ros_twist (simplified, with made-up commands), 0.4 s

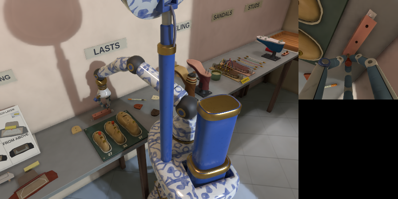R 545 366 63, 1 0 -100, 95 32 1, 11, tips 0 -12 146, 11 6 146, -13 7 146. Base. Camera -612 361 922, 78 -21 -59, -29 -96 -5

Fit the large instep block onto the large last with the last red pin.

twist: {linear: {x: 0.000, y: 0.001, z: 0.034}, angular: {x: 0.00, y: 0.00, z: 0.00}}
gripper: {position: 0.017}
thumb: {thumb_x: 0.000, thumb_y: 0.000, thumb_z: 0.000}
index: {index_x: 0.000, index_y: 0.000, index_z: 0.000}
middle: {middle_x: 0.000, middle_y: 0.000, middle_z: 0.000}
cmd_vel: {linear: {x: 0.000, y: 0.000}, angular: {z: 0.000}}
